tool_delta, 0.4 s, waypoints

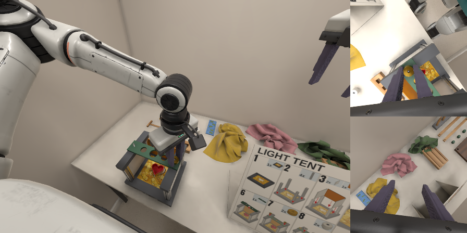R 447 152 311, 33 94 9, 27 0 -96, 69. L 0 376 206, 0 100 0, -78 0 -63, 24. Base. Head 22 41. Camera 566, 0 66 75, 100 0 0

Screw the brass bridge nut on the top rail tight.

L500500500500500559476 B500500500
